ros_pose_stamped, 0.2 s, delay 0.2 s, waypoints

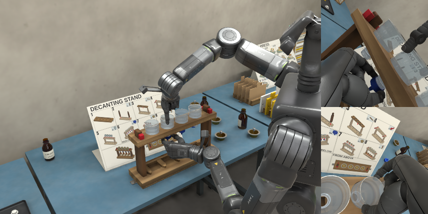R 510 -77 257, 0 1 -100, 46 -89 0, 33, tips 14 13 125, 15 79 126, 6 45 63, -10 43 56, -22 42 51. L 506 -71 165, 75 -66 0, -66 -75 0, 14, tips 15 -26 124, 15 -65 125, 7 -45 63, -10 -43 56, -22 -42 51. Base. Camera -20 986 910, 41 -79 -45, -89 -45 -4
right_pose: {position: {x: 0.5100, y: -0.0770, z: 0.2567}, orientation: {x: -0.972, y: -0.236, z: -0.003, w: 0.002}}
right_gripper: {position: 0.0335}
right_thumb: {thumb_x: 0.0140, thumb_y: 0.0133, thumb_z: 0.1245}
right_index: {index_x: 0.0149, index_y: 0.0785, index_z: 0.1257}
right_middle: {middle_x: 0.0064, middle_y: 0.0449, middle_z: 0.0627}
right_ring: {ring_x: -0.0102, ring_y: 0.0427, ring_z: 0.0561}
right_little: {little_x: -0.0221, little_y: 0.0418, little_z: 0.0509}
left_pose: {position: {x: 0.5062, y: -0.0706, z: 0.1655}, orientation: {x: 0.661, y: -0.252, z: 0.661, w: 0.250}}
left_gripper: {position: 0.0143}
left_thumb: {thumb_x: 0.0148, thumb_y: -0.0257, thumb_z: 0.1243}
left_index: {index_x: 0.0149, index_y: -0.0652, index_z: 0.1251}
left_middle: {middle_x: 0.0066, middle_y: -0.0448, middle_z: 0.0626}
left_ring: {ring_x: -0.0100, ring_y: -0.0433, ring_z: 0.0557}
left_little: {little_x: -0.0219, little_y: -0.0421, little_z: 0.0506}
base: {forward: 0.0000, left: 0.0000, turn_left: 0.000}

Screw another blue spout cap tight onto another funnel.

right_pose: {position: {x: 0.5095, y: -0.0773, z: 0.2561}, orientation: {x: -0.980, y: 0.201, z: -0.001, w: 0.000}}
right_gripper: {position: 0.0174}
right_thumb: {thumb_x: 0.0150, thumb_y: 0.0251, thumb_z: 0.1235}
right_index: {index_x: 0.0158, index_y: 0.0663, index_z: 0.1237}
right_middle: {middle_x: 0.0064, middle_y: 0.0450, middle_z: 0.0626}
right_ring: {ring_x: -0.0104, ring_y: 0.0431, ring_z: 0.0564}
right_little: {little_x: -0.0218, little_y: 0.0418, little_z: 0.0509}
left_pose: {position: {x: 0.5061, y: -0.0704, z: 0.1654}, orientation: {x: 0.661, y: -0.252, z: 0.661, w: 0.250}}
left_gripper: {position: 0.0006}
left_thumb: {thumb_x: 0.0176, thumb_y: -0.0466, thumb_z: 0.1183}
left_index: {index_x: 0.0179, index_y: -0.0457, index_z: 0.1182}
left_ring: {ring_x: -0.0101, ring_y: -0.0435, ring_z: 0.0556}
left_little: {little_x: -0.0215, little_y: -0.0421, little_z: 0.0505}
base: {forward: -0.0005, left: -0.0007, turn_left: 0.000}
